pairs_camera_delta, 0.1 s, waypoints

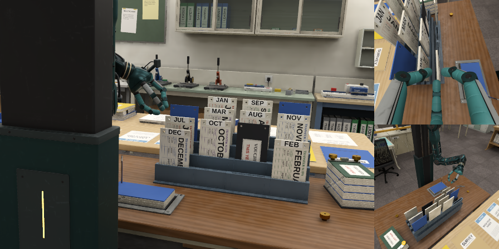R -90 -58 1301, 62 79 2, -63 51 -59, 23, tips 0 -20 152, 17 10 152, -17 10 153. Base. Camera 461, 4 -98 -19

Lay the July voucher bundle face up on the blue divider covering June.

position x=+51 y=-22 z=+21 rotation rx=+11.7 ry=+10.9 rz=+9.2 grip=-1 thumb thumb_x=+0 thumb_y=+0 thumb_z=+0 index index_x=+0 index_y=+0 index_z=+0 middle middle_x=+1 middle_y=-1 middle_z=-1 | base forward=+1 left=+0 turn_left=+0.0
